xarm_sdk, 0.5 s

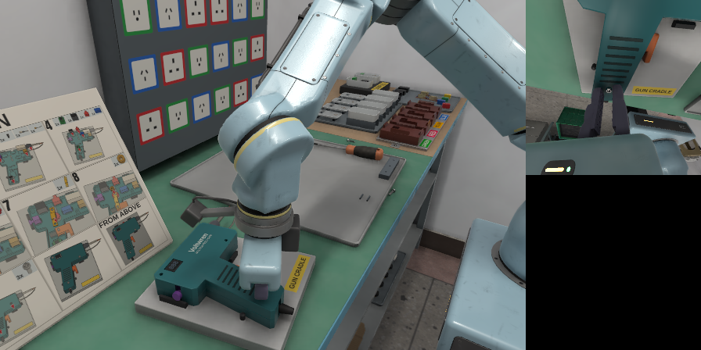R 400 358 66, 1 0 -100, 50 -87 1, 14. Base. Camera 200 674 414, 48 -75 -46, -84 -55 1
arm.set_servo_cartesian([400.0, 358.2, 66.5, 179.6, -0.4, 30.0])
arm.set_gripper_position(167)
base.move(0.0, 0.0, 0.0)

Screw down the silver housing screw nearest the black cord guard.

arm.set_servo_cartesian([402.0, 361.1, 65.8, 179.6, -0.2, 48.6])
